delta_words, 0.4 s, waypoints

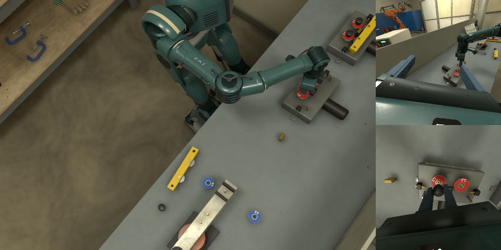R 297 1318 646, -1 100 0, 33 0 94, 25. L 435 1063 958, 8 16 -98, -94 34 -3, 110. Base. Camera 1438, -10 93 36, 99 11 0

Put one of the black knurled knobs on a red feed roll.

R down 6 tipaway 0 close 25 L right 0
